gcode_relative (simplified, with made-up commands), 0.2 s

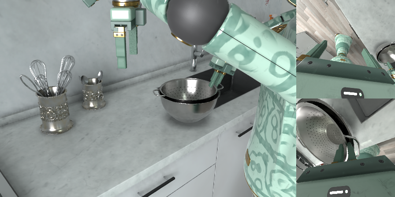R 228 -523 146, 38 16 -91, -82 -39 -41, 13. L 474 44 433, 0 0 -100, 0 -100 0, 110. Camera 304 729 633, 16 -90 -41, -99 -17 -1

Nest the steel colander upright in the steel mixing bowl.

T1 G91 G1 X-8.3 Y-4.0 Z29.4 A0.0 B0.0 C0.0 S13.1
T2 G91 G1 X-0.1 Y0.1 Z0.0
